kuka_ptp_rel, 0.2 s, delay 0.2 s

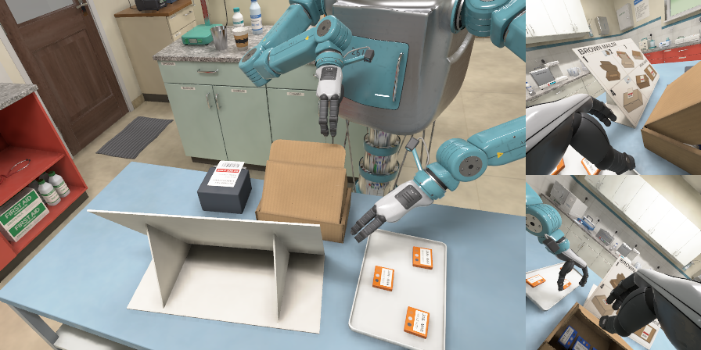R joints 66 9 -67 118 23 -93 62, 431 80 244, 20 17 -97, 88 40 25, 22, tips 15 28 125, 21 66 125, 4 65 125. L joints 61 64 -80 103 57 -24 53, 516 237 99, 7 -46 -89, -99 9 -13, 65, tips 15 -6 125, 21 -86 126, 4 -87 125. Torso joints 381. Base. Camera 1012 477 676, -52 -59 -62, -69 72 -11

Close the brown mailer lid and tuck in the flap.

R: PTP_REL {A1 -0.81, A2 0.49, A3 -0.92, A4 0.89, A5 -1.75, A6 0.47, A7 0.57}
R: GRIP(6.7)
R: SET_thumb({thumb_x 0.1, thumb_y 3.6, thumb_z 0.0})
R: SET_index({index_x 0.0, index_y -2.9, index_z 0.0})
R: SET_middle({middle_x 0.0, middle_y -3.7, middle_z 0.0})
L: PTP_REL {A1 2.47, A2 -4.88, A3 -1.77, A4 -5.02, A5 10.61, A6 -3.94, A7 -13.76}
L: GRIP(65.9)
